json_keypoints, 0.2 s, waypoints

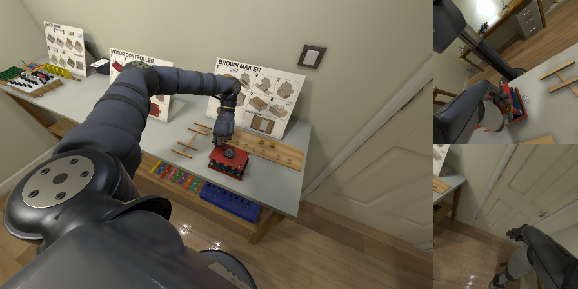R 358 -451 332, 0 0 -100, 100 0 0, 96, tips 15 -12 123, 21 106 124, 4 106 125, -13 107 122, -28 104 102. L 478 323 91, 3 0 -100, 93 37 3, 15, tips 15 -33 124, 24 -63 125, 5 -63 125, -11 -43 56, -22 -42 51. Base. Head 38 50. Camera 111 48 623, 50 40 -77, 62 -78 0
{"right": {"points": [358.1, -451.2, 451.7, 300.0, -451.2, 331.8, 416.0, -451.2, 331.7], "thumb": [14.9, -12.0, 123.1], "index": [21.1, 105.6, 124.2], "middle": [3.9, 106.2, 125.3], "ring": [-12.6, 106.7, 121.6], "little": [-28.2, 104.4, 102.2]}, "left": {"points": [474.1, 322.8, 210.7, 494.4, 329.0, 91.3, 461.6, 316.1, 90.3], "thumb": [14.9, -32.7, 123.6], "index": [23.9, -62.8, 124.8], "middle": [5.4, -63.1, 124.5], "ring": [-10.5, -42.6, 56.1], "little": [-22.0, -41.7, 50.8]}, "base": [0.0, 0.0, 0.000], "head": [0.670, 0.880]}

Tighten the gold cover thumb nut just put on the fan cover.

{"right": {"points": [357.5, -451.8, 451.1, 299.4, -451.7, 331.1, 415.4, -451.6, 331.1]}, "left": {"points": [473.8, 322.0, 211.7, 487.8, 320.3, 92.0, 467.5, 322.4, 91.4], "thumb": [16.1, -62.7, 109.6], "index": [20.9, -45.9, 118.8], "middle": [5.4, -48.1, 117.6], "ring": [-10.7, -42.8, 55.8], "little": [-21.5, -41.5, 51.3]}, "head": [0.667, 0.880]}
